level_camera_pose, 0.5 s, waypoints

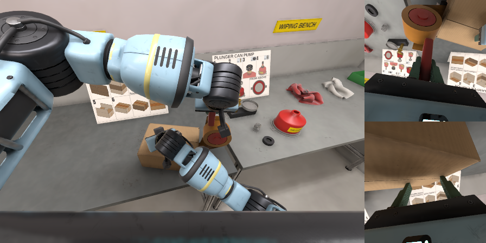R -110 477 388, -36 64 68, -88 0 -47, 72. L 103 317 372, 11 80 59, -99 5 12, 22. Base. Head 0 45. Camera 597, 0 71 71, 100 0 0
R473619347464564568412500453072 L526579343511580559401505512022 B500500500 E500500

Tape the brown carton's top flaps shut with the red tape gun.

R473623347465567566412500453072 L524572344506580560401499511000 E500499
